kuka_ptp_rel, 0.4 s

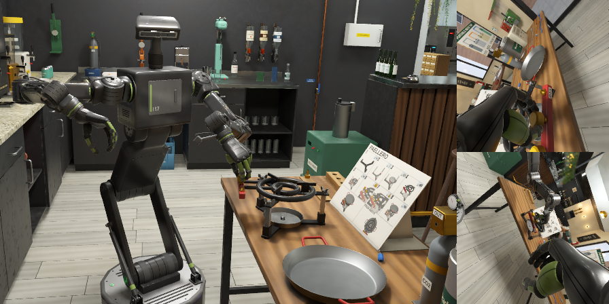R joints 69 97 -61 100 132 -67 -90, 404 -428 313, 42 2 -91, 15 98 9, 27, tips 15 26 125, 21 68 126, 4 68 125, -13 69 122, -27 70 109. L joints 56 6 -57 87 9 -98 39, 569 31 181, 8 31 -95, -99 11 -5, 23, tips 15 -27 124, 23 -64 125, 5 -65 125, -10 -43 56, -22 -41 51. Torso joints 458. Base. Camera 1729 -1022 734, -73 62 -28, 64 77 5

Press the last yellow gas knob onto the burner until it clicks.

L: PTP_REL {A1 -0.42, A2 0.05, A3 -0.19, A4 -0.27, A5 -0.28, A6 0.57, A7 0.16}
L: GRIP(8.3)
